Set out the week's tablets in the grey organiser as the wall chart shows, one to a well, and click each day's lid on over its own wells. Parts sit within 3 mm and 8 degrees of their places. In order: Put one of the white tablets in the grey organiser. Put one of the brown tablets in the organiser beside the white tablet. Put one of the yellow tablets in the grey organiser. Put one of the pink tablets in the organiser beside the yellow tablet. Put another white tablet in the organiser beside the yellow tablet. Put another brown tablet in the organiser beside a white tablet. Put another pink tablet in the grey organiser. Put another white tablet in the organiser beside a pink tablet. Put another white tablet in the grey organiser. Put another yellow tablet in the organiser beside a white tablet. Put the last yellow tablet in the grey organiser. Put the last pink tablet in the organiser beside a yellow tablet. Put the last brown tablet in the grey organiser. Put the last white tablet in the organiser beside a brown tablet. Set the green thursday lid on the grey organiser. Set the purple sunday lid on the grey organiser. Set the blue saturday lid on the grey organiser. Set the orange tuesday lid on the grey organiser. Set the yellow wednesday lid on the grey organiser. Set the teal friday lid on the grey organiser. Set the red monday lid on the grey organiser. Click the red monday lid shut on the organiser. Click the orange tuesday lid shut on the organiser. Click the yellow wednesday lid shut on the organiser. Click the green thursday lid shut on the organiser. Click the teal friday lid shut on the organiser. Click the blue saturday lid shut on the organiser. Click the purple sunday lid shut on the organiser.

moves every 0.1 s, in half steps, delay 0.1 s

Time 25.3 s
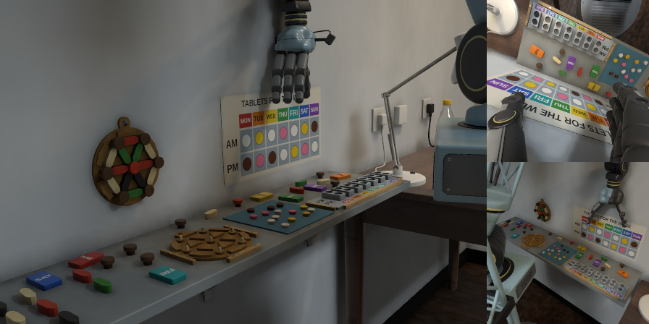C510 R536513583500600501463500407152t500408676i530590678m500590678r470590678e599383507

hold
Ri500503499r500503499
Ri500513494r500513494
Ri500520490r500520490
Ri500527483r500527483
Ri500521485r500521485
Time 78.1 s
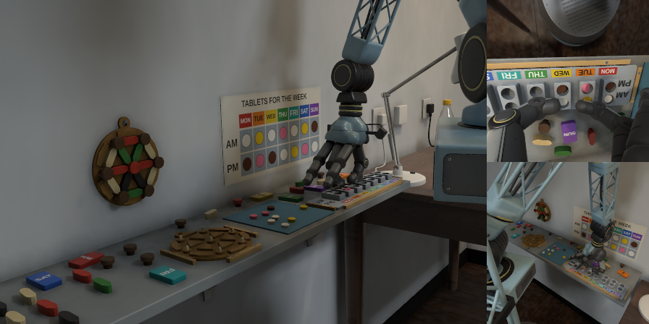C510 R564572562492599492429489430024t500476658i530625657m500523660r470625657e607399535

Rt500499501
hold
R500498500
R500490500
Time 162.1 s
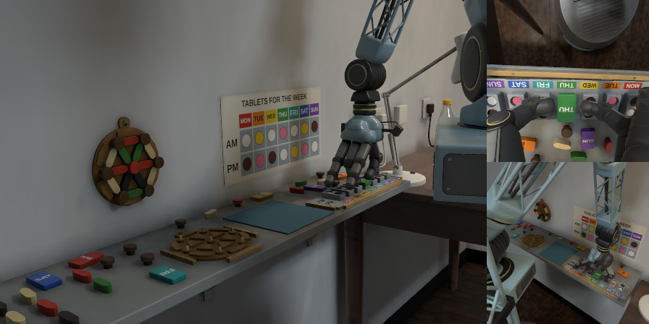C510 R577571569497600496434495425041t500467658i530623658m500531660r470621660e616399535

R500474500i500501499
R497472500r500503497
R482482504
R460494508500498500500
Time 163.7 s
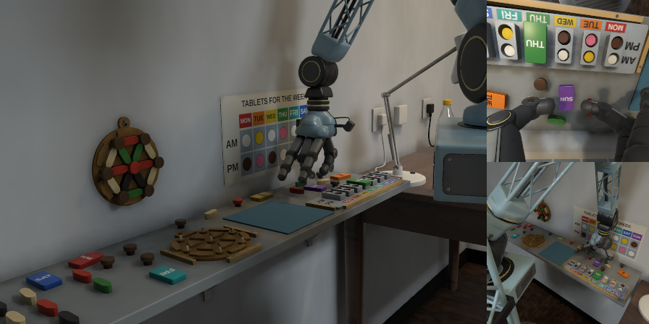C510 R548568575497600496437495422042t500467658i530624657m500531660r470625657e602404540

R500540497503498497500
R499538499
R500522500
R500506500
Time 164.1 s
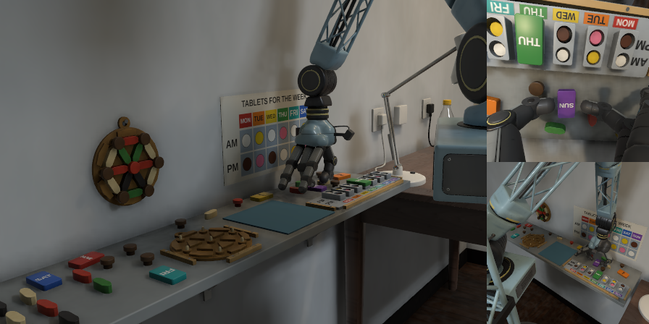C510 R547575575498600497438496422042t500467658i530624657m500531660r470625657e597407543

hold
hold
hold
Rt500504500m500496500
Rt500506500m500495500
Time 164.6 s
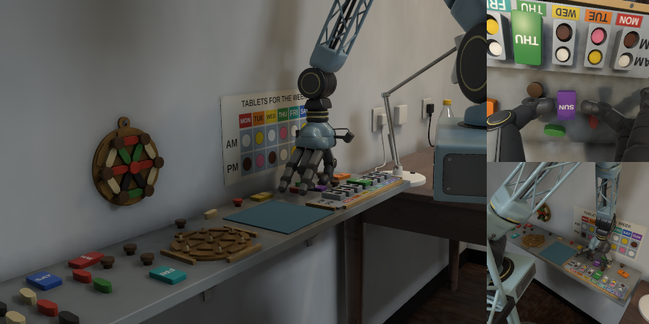C510 R547576575498600497438496422041t500467658i530624657m500531660r470625657e597407543

Rm500495500
Rt500504500m500495500
Rm500495500
Rt500503500m500495500
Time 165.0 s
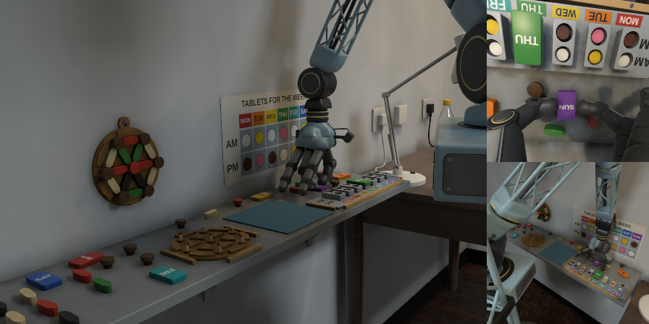C510 R547576575498600497438496422030t500472658i530624657m500525660r470625657e597407543

Rt500503500m500495500
Rt500504500m500495500
Rt500500499i500500501m500497499r500499501
Rt500502498i500494505m500494497r500493506
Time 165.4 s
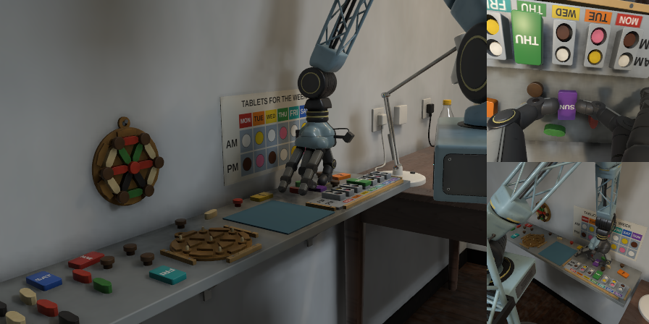C510 R547575575498600497438496422025t500474659i530624657m500522661r470625657e597407543

R500498500i500493506
R500490500t500504498i500491507m500493497r500492506
R508478503i500496503m500494497r500492506
R523468509i500498501r500492506
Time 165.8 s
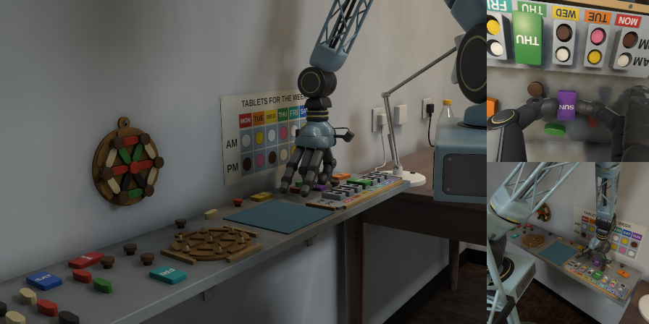C510 R548574575498600497438496422025t500473658i530612667m500522661r470617663e598406542

R544460516r500492505e552476482
R564454524500502500500i500502499r500492505e568474478
R579462531r500492505
R581482533500502500500r500492504
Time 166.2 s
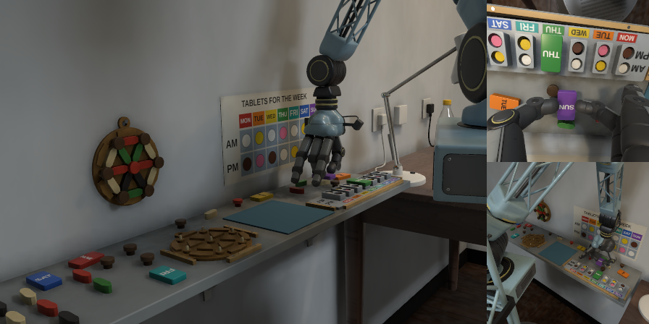C510 R558565579498600497438497422025t500473658i530607671m500522661r470607670e611401537

R581498533
R579502531500502500500
R581500530
R582500531500502500500
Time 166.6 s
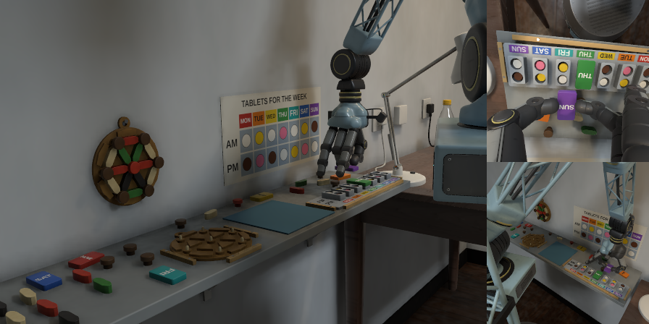C510 R576564586498600497437496423025t500473658i530609669m500522661r470600673e622401537

R581500533
R578502533500502500500
R565508526
R548518517
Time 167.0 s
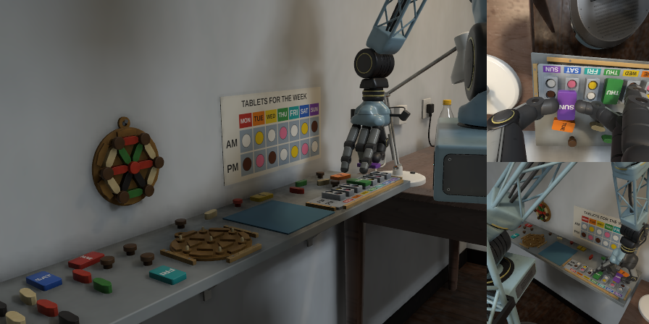C510 R593565593497600497436496424025t500473658i530609669m500522661r470600673e633403537

R528518511
hold
hold
hold
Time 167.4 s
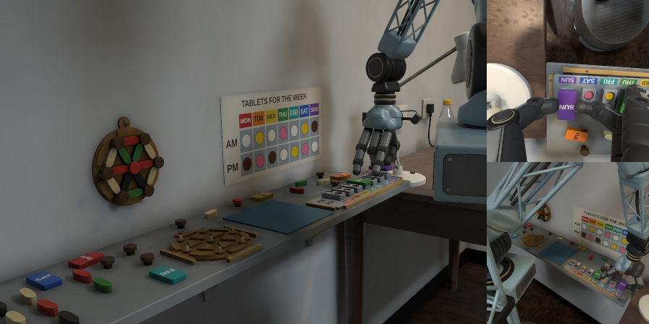C510 R598567595497600497436496423025t500473658i530609669m500522661r470600673e634404539

hold
R500504497503502497500m500495498r500502500
R500510497t500503498i500504497r500504498
R499512499503502497500t500503499i500505496m500496499r500506497
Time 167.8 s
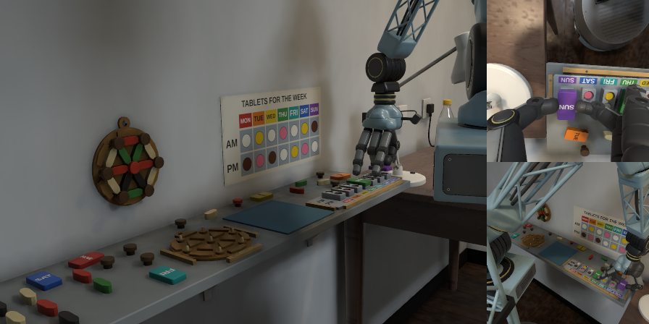C510 R598568594499600498435498424025t500473658i530609669m500522661r470601673e632404539

R500512500t500502499i500506495r500508496
R499512499i500507495m500497498r500508495
R501512499i500508494m500497498r500507495
Ri500508494r500508494
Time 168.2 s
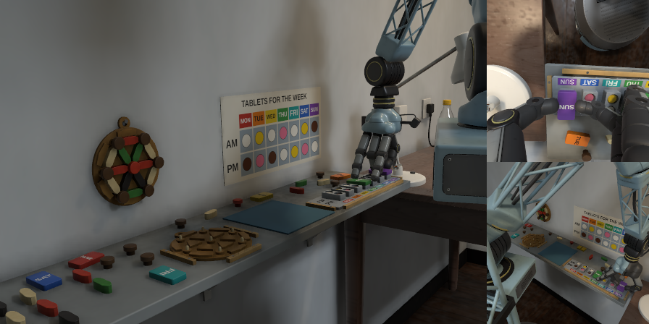C510 R598570595499600499434499424025t500473658i530611668m500522661r470607671e631405540

Rr500508495
R497504497i500504497r500508495
hold
R497502497i500502498r500509494
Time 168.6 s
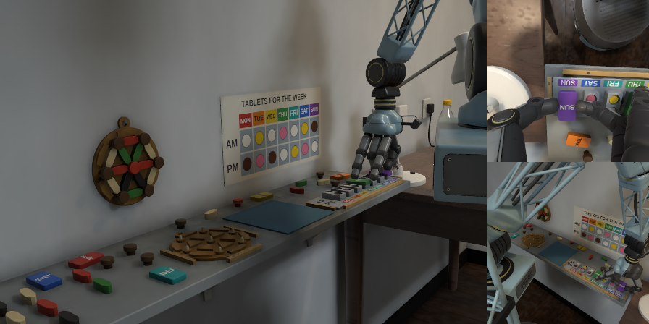C510 R598571595498600498434498425026t500474658i530619662m500523661r470609669e632406541

R497492497t500501500
R497482497r500509493
R499478499r500507494
R500484500
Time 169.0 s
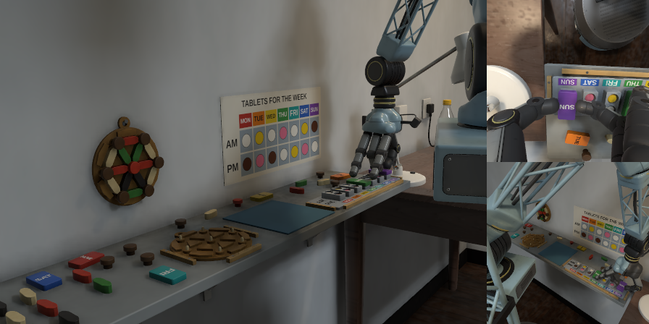C510 R597569594499600499434498425026t500473659i530617664m500522660r470616664e632404539

R500492500i500504496
hold
hold
hold
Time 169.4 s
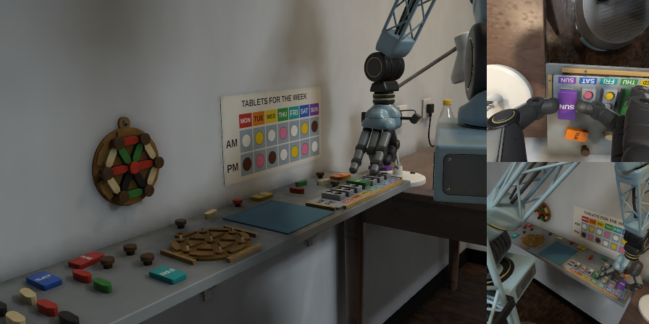C510 R597567594499600499435499424025t500473659i530615665m500522660r470616665e631403538

R501506501504498499500
R500512500508496497500
R499514499
R499512499
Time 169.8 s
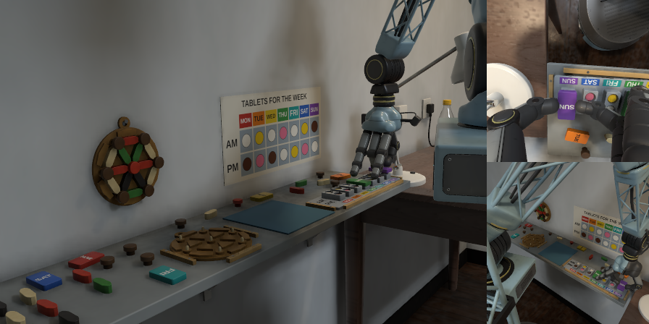C510 R598569594501600502436502423025t500473659i530615665m500522660r470616665e629403538

R503512500501500501500
R501510501
R501508499
hold
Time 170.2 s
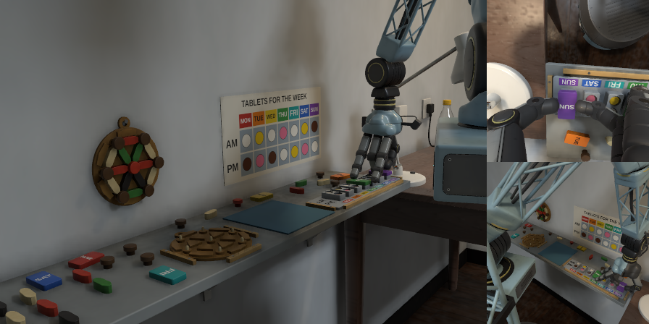C510 R598571594499600503436501423026t500473659i530615665m500522660r470617663e630404540

Ri500506495m500497499
R500502500r500504497
Ri500504496m500498499r500502498
Rt500501500i500501500m500499500r500501499
Rt500499500i500499501m500500499r500499500
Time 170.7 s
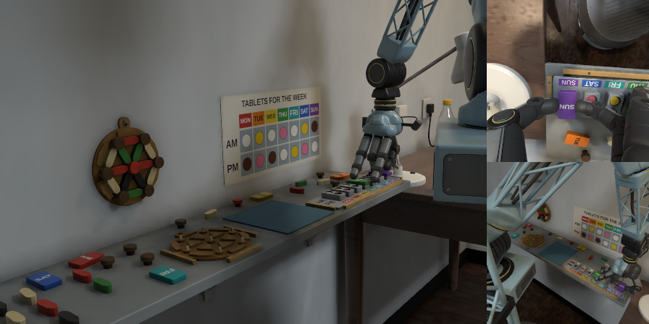C510 R598571595499600502436501423026t500474659i530616664m500522661r470618663e630404540

Rm500501500
Rt500498500i500499501
Rt500498500m500502500
Rt500496500m500504500r500501499
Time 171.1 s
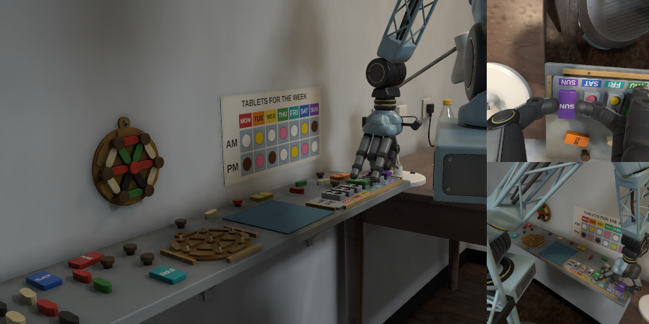C510 R598571594498600502436501423028t500472659i530616665m500523660r470616664e631404540

Rt500494500i500503498m500508500r500503498
Ri500506495r500507494
Ri500506495r500507494
Rr500505496
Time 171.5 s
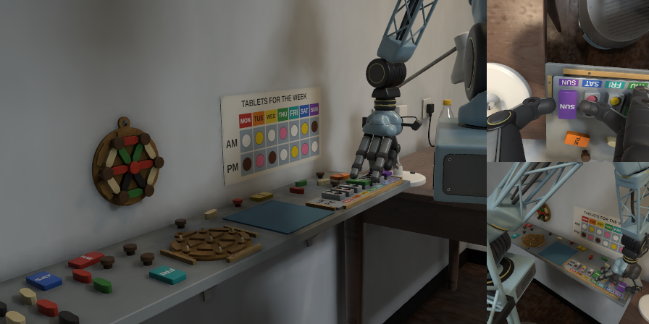C510 R598571595499600502436501423040t500467658i530619662m500531661r470619662e630404540

Rt500499500i500505495
Rr500502497
Ri500504497r500504496
R500498500r500506493
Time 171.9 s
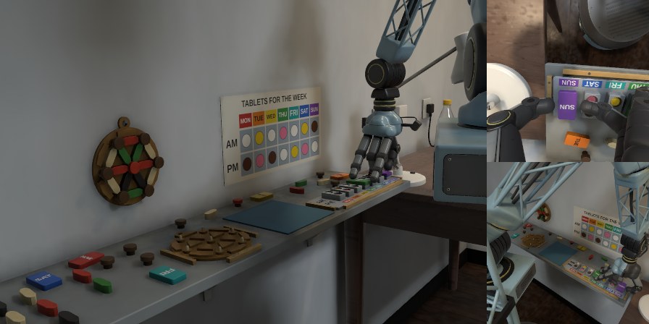C510 R598571594500600503436502423042t500466658i530621660m500531661r470623658e629404540

R500490500r500504497
R500480500r500500501
R500470500
R497466497
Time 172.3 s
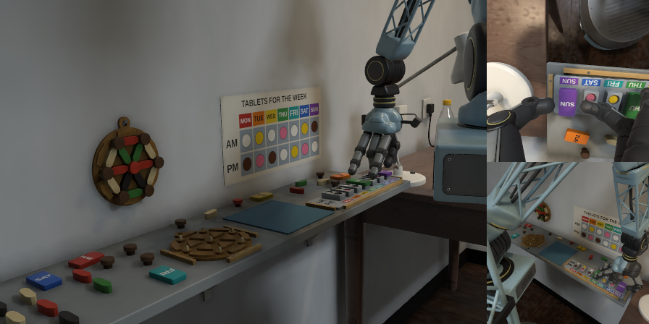C510 R598567594500600503436503423042t500466658i530625657m500531661r470626656e629402537

R487466484
R473472467r500499501
R453484445
R437494431500502500500
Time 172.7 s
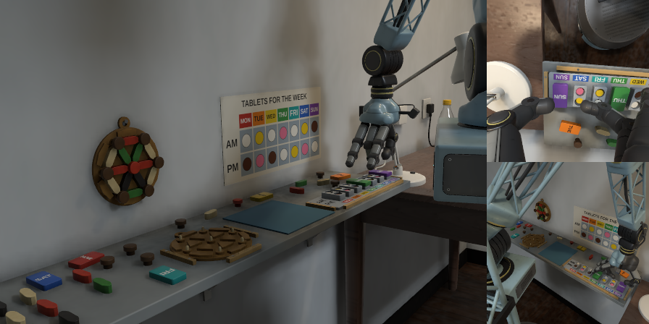C510 R592562588500600503436503423042t500466658i530625657m500531661r470625657e626396531

R427500423
R427500421
R425500422499500501500
R425500422
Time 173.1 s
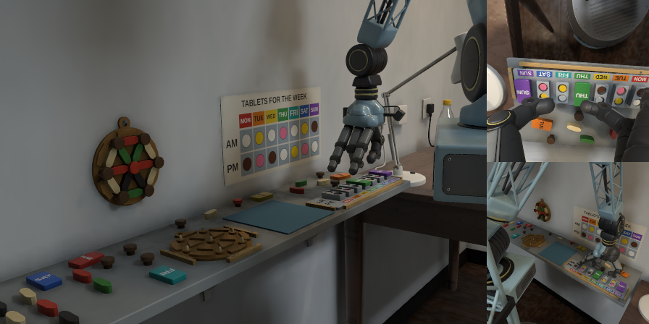C510 R576562571500600504435503424042t500466658i530625657m500531661r470625657e613392525

R427500423500502503500
R425500425
R425500425
R424500426499500504500
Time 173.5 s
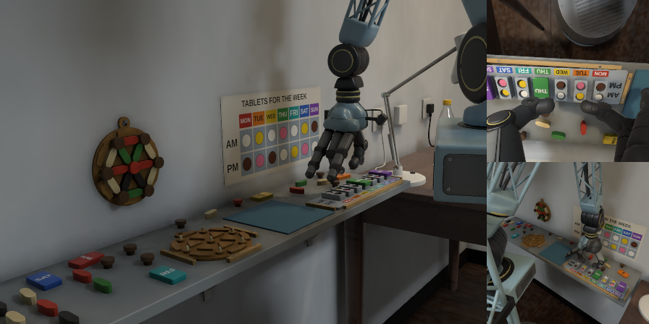C510 R560562555499600504434502425042t500466658i530625657m500531661r470625657e600389519

R424500426499502504500
R424500426
R421500426
R421500426500502503500
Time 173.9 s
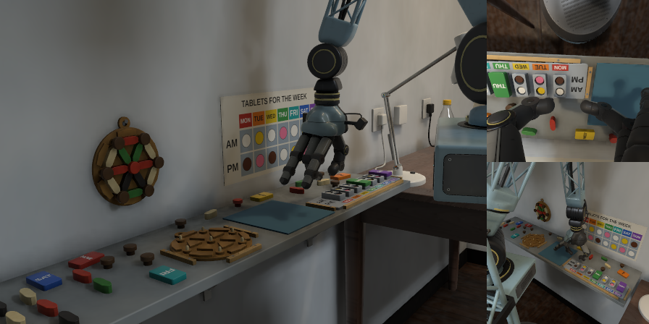C510 R543562539497600504434501425042t500466658i530625657m500531661r470625657e588388513

R422500428
R422500428500502503500
R421500429499500504500
R420500430499500504500
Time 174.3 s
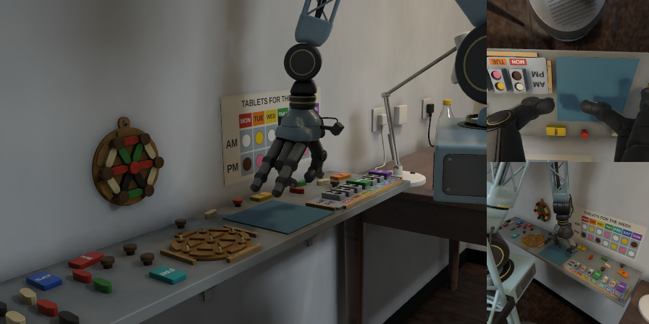C510 R526562524495600504432500426042t500466658i530625657m500531661r470625657e575387505

R420500430500502503500
R418500429500502503500
R418500429e452508472
R420500430500502503500e452510472
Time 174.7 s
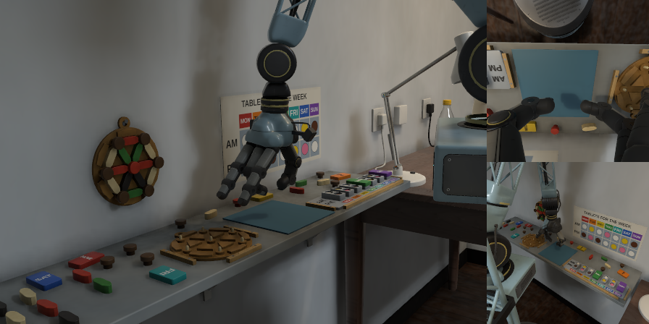C510 R509562509494600505432499427042t500466658i530625657m500531661r470625657e564389498

R418500432501502504500
R417500430
R415500432499500504500
R417500433499502504500
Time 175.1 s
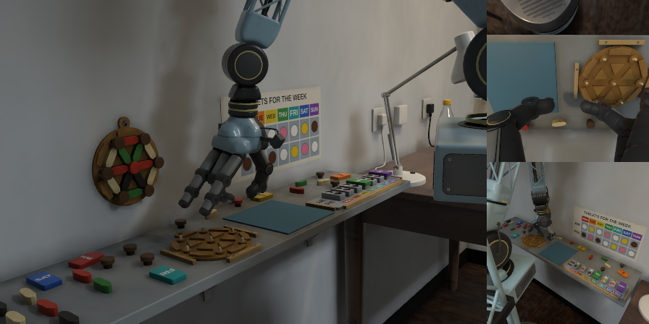C510 R493562496492600505431498428042t500466658i530625657m500531661r470625657e556391492

R415500432
R414500430500502503500
R415500435
R414500436501500504500
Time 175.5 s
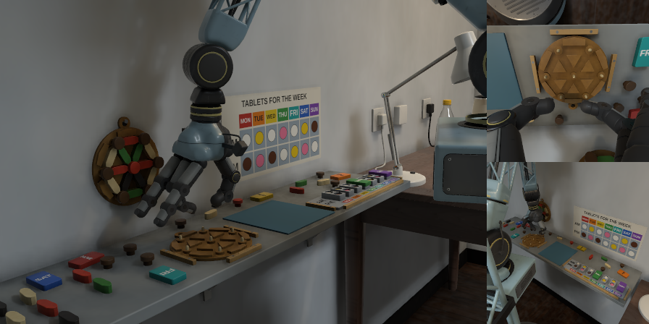C510 R473562479491599505429497429042t500466658i530625657m500531661r470625657e543396483

R413500435501500504500
R414500433
R412500435500502503500
R413500435
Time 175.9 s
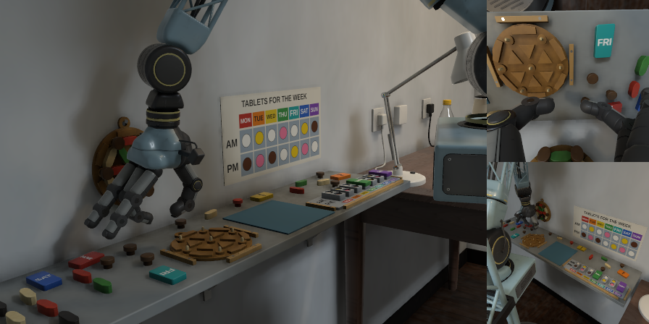C510 R454562465489599506429497430042t500466658i530625657m500531661r470625657e532403476

R413500435500500503500
R411500436501500504500
R411500436
R411502436
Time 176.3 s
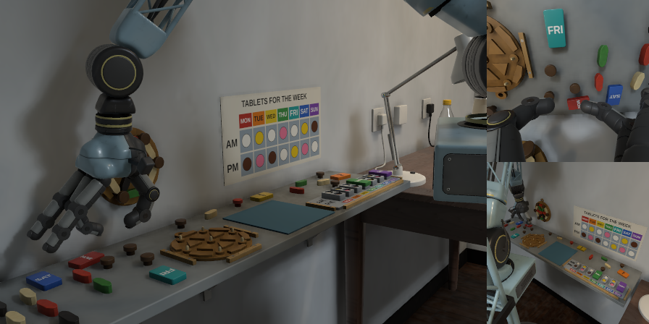C510 R435562451488599507428496430042t500466658i530625657m500531661r470625657e522411468

R411516439499502504500
R415530443
R434534456500500503500
R455526472
